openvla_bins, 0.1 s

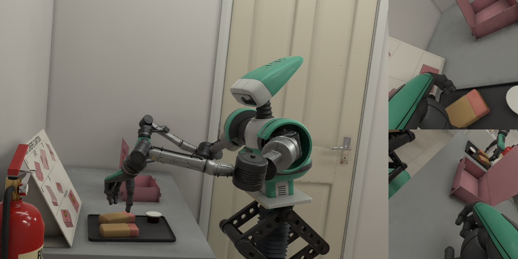R -230 174 2099, -11 98 16, 8 17 -98, 27, tips 16 17 106, 16 76 108, 6 43 75, -10 40 66, -22 39 60. L -239 242 1467, -11 99 12, 66 16 -73, 72, tips 15 -4 124, 23 -90 125, 6 -91 125, -10 -40 66, -22 -39 60. Base. Camera 498, 10 -99 -11

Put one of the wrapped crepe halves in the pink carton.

128 128 128 128 128 128 72 128 128 128 128 128 128 128 128 128 128 128 128 128 128 128 127 134 129 128 128 128 164 127 137 127 128 125 127 128 124 128 127 128 130 128 128 130 128 128 128
